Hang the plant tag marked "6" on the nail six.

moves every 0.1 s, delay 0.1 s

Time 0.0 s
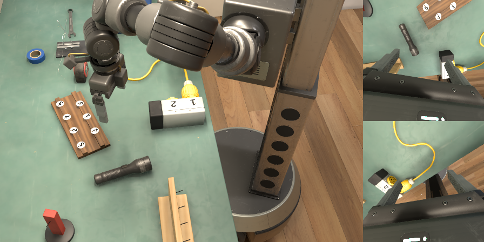C551 R493708517500600500527500596110e493621576 L458700428500600500527500596110e501609387

hold
B500500495
B500500482
R500500501 L500500501 B500500464
B500500448
R500500503 L499499503 B500500438
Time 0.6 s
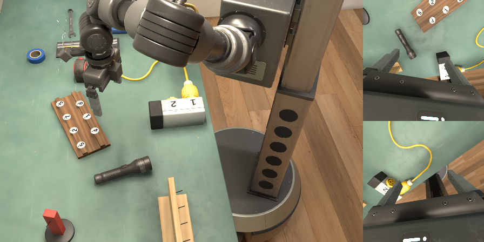C551 R494708522500600500534500594110e496621580 L452700436500600500534500594110e496609391

B500500433
L500500501 B500500436
L501500500 B500500444
B500500457
B500500474
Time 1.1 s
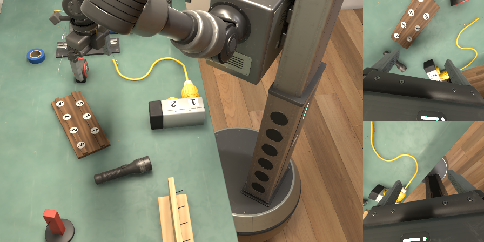C551 R499708540500600500554500584110e515621595 L440700465500600500554500584110e471609411

hold
R500500498 L500500497
hold
hold
hold
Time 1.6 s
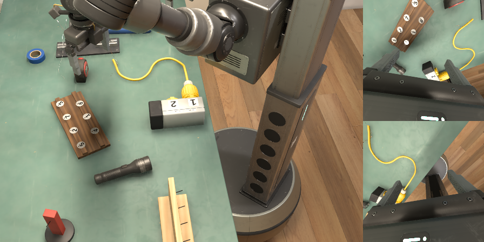C551 R500708541500600500556500583110e519621598 L439700468500600500556500583110e467609415

hold
R500501500 L500501500
R500505500e500506500 L500505500e500506500
R500513500e500513500 L500513500e500513500
R500520500e500520500 L500520500e500520500
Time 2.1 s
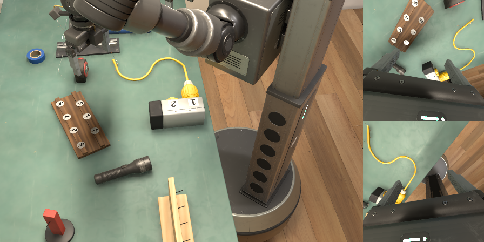C551 R500710541500600500556500583110e519622598 L439701468500600500556500583110e467610415

R500525500e498524500 L500525500e498523500
R500527500e498525500 L501527500e497524500
R500525500e499523500 L500524500e499523500
R500522500e500522500 L500522500e501522500
R501521500e500522500 L500521500e501522500
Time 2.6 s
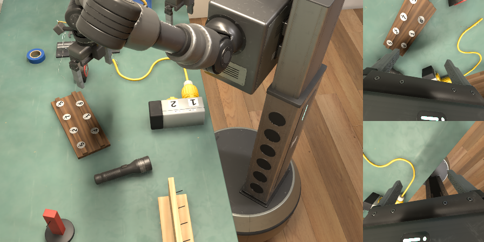C551 R500723541500600500556500583110e518633598 L439714468500600500556500583110e466621415

R501522500e500522500 L501522501e500522500
R500522500e500522500 L500522501e500522500
R500522500e500522500 L500522500e500522500
R500521500e501521501 L500521500e501522499
R500518501e502520501 L501518500e502521499
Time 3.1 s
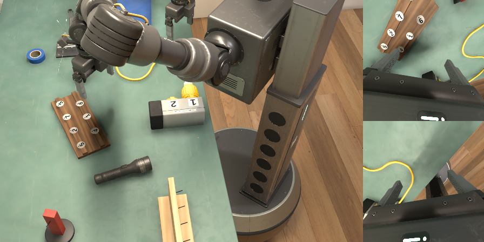C551 R500734541500600500556500583110e518645598 L439726468500600500556500583110e466633415

R500512501e503515501 L500512500e504516500
L500505500e503508500
hold
hold
hold
